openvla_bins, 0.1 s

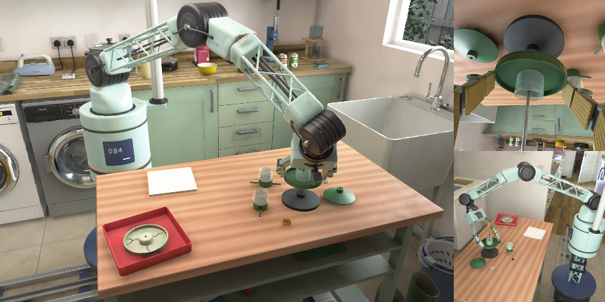R 254 73 1203, 6 35 93, -99 -5 9, 125. Camera 703, 0 -90 -44

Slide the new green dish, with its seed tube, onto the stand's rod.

128 138 133 128 128 128 168
